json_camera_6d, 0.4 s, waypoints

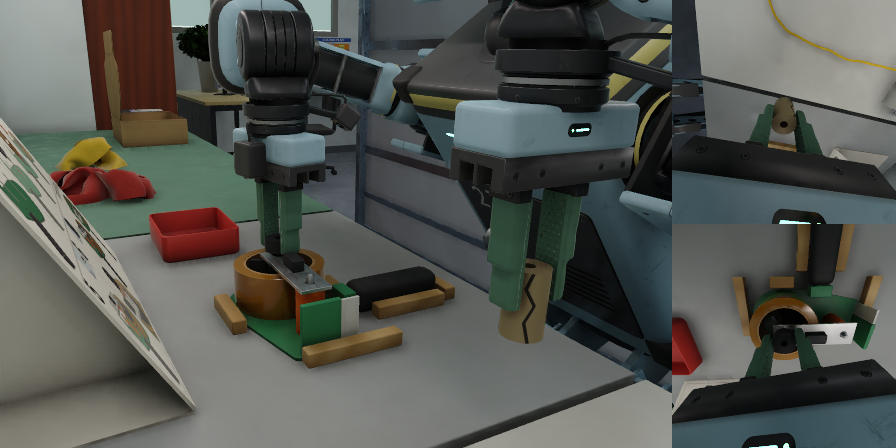R -64 17 630, 0 96 29, 63 23 -74, 31. L 129 41 376, -2 96 29, -88 12 -45, 29. Base. Camera 279, 1 -96 -29
{"right": {"position": [-0.064, 0.017, 0.630], "rotation": [0.773, -0.182, 0.607, 0.634, 0.227, -0.739], "gripper": 0.031}, "left": {"position": [0.129, 0.041, 0.376], "rotation": [0.468, 0.263, -0.844, -0.884, 0.120, -0.452], "gripper": 0.029}, "base": [0.000, 0.000, 0.000]}

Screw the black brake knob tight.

{"right": {"position": [-0.064, 0.017, 0.629], "rotation": [0.967, 0.076, -0.244, -0.256, 0.276, -0.926], "gripper": 0.000}, "left": {"position": [0.129, 0.041, 0.375], "rotation": [0.468, 0.263, -0.844, -0.884, 0.121, -0.452], "gripper": 0.000}, "base": [0.000, 0.000, 0.000]}
